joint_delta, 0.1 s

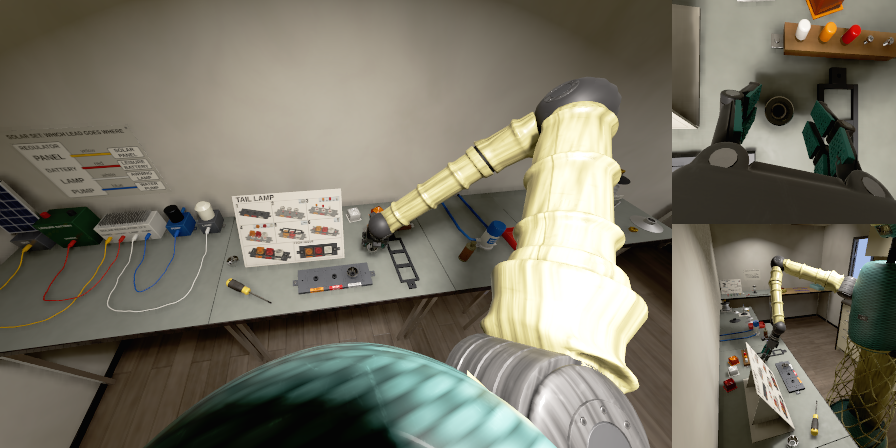R joints 121 51 18 124 -138 -50 -59, 627 -408 71, 40 -22 -89, -49 -87 0, 66. Torso joints 807. Base. Head -22 46. Camera 125 -31 806, 64 -26 -72, -37 -93 0

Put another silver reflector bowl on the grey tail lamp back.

R497499501500497499503500 B500500500 E500500
